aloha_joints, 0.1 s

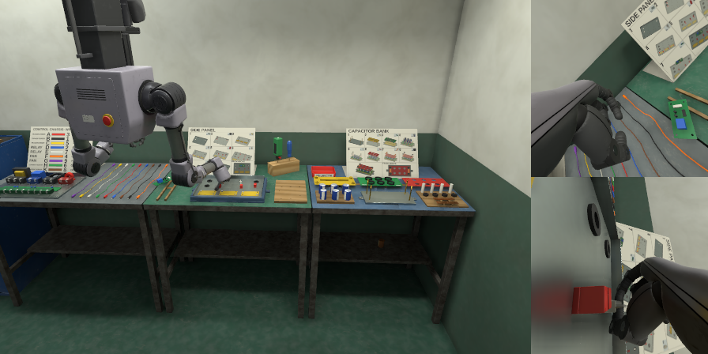R joints 8 -3 76 57 -28 -117, 596 -158 818, 77 -14 -62, 38 88 27, 2, tips 16 32 108, 21 53 110, 5 45 64, -12 43 57, -28 40 51. L joints 3 11 124 9 -90 6, 461 309 1006, 0 1 -100, -100 0 0, 9, tips 15 -29 108, 22 -63 110, 5 -44 74, -11 -40 66, -27 -38 60. Torso joints 552. Base. Camera -1017 -949 1599, 87 29 -40, 32 -95 -1
[0.048, 0.195, 2.167, 0.157, -1.565, 0.103, 0.09, 0.015, -0.029, 0.108, 0.022, -0.063, 0.110, 0.005, -0.044, 0.074, -0.011, -0.040, 0.066, -0.027, -0.038, 0.060, 0.134, -0.053, 1.329, 0.994, -0.494, -2.043, 0.02, 0.016, 0.032, 0.108, 0.021, 0.053, 0.110, 0.005, 0.045, 0.064, -0.012, 0.043, 0.057, -0.028, 0.040, 0.051, 0.552, 0.000, 0.000, 0.000]

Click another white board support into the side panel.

[0.049, 0.194, 2.167, 0.157, -1.565, 0.103, 0.09, 0.015, -0.030, 0.108, 0.022, -0.063, 0.110, 0.005, -0.043, 0.073, -0.011, -0.040, 0.065, -0.027, -0.038, 0.059, 0.128, -0.054, 1.331, 1.001, -0.492, -2.052, 0.00, 0.017, 0.037, 0.106, 0.021, 0.049, 0.108, 0.005, 0.045, 0.064, -0.012, 0.043, 0.057, -0.027, 0.040, 0.051, 0.552, 0.000, 0.000, 0.000]
